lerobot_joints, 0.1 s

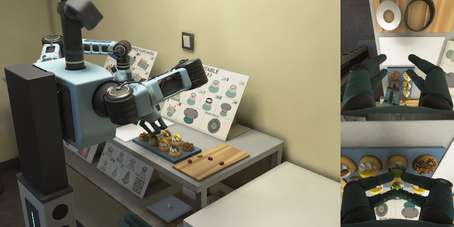R joints 101 8 -113 107 77 -69 12, 409 35 60, 29 0 -96, -1 100 0, 10, tips 19 -13 109, 19 14 109, -19 6 108, -19 -5 108. L joints 111 66 -107 119 -81 88 52, 412 254 165, 0 0 -100, 100 0 0, 43, tips 19 30 131, 19 -30 131, -19 -30 131, -19 29 131. Torso joints 710. Base. Camera -552 -1180 774, 60 70 -37, 76 -65 -1
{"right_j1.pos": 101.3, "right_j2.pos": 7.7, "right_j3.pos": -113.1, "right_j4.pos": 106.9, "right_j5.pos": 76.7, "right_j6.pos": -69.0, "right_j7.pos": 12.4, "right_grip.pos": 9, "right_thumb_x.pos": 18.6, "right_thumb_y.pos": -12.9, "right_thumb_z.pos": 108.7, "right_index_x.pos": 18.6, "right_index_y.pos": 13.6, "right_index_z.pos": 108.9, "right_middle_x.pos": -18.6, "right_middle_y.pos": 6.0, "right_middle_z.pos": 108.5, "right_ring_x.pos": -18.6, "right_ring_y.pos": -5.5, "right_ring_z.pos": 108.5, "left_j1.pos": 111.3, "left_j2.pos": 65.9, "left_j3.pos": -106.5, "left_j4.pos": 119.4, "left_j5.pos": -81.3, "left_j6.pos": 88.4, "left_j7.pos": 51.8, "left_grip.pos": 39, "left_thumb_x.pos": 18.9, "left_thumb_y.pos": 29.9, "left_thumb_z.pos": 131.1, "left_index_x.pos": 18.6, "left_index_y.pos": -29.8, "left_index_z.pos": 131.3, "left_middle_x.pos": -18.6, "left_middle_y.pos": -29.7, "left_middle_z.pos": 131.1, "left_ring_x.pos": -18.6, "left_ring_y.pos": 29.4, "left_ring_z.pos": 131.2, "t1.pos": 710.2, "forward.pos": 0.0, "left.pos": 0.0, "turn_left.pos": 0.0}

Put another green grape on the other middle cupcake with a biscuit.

{"right_j1.pos": 99.7, "right_j2.pos": 7.2, "right_j3.pos": -114.4, "right_j4.pos": 106.2, "right_j5.pos": 74.9, "right_j6.pos": -68.1, "right_j7.pos": 13.3, "right_grip.pos": 0, "right_thumb_x.pos": 18.6, "right_thumb_y.pos": -8.9, "right_thumb_z.pos": 105.9, "right_index_x.pos": 18.6, "right_index_y.pos": 7.1, "right_index_z.pos": 104.4, "right_middle_x.pos": -18.6, "right_middle_y.pos": 0.4, "right_middle_z.pos": 104.6, "right_ring_x.pos": -18.6, "right_ring_y.pos": -0.4, "right_ring_z.pos": 105.4, "left_j1.pos": 111.3, "left_j2.pos": 65.9, "left_j3.pos": -106.5, "left_j4.pos": 119.4, "left_j5.pos": -81.3, "left_j6.pos": 88.4, "left_j7.pos": 51.8, "left_grip.pos": 39, "left_thumb_x.pos": 18.9, "left_thumb_y.pos": 30.0, "left_thumb_z.pos": 131.1, "left_index_x.pos": 18.6, "left_index_y.pos": -29.9, "left_index_z.pos": 131.3, "left_middle_x.pos": -18.6, "left_middle_y.pos": -29.4, "left_middle_z.pos": 131.1, "left_ring_x.pos": -18.6, "left_ring_y.pos": 29.2, "left_ring_z.pos": 131.2, "t1.pos": 710.2, "forward.pos": 0.0, "left.pos": 0.1, "turn_left.pos": 0.0}
